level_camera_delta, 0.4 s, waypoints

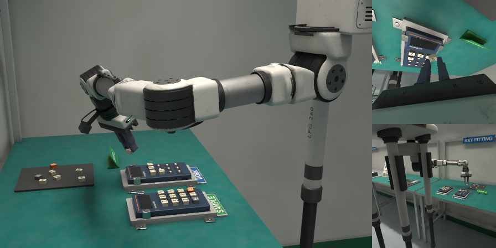R -157 407 1228, 32 88 35, -74 0 67, 17. Base. Camera 508, 0 27 96, 100 0 0

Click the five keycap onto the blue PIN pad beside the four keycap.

R573521501500564500483 B501500500
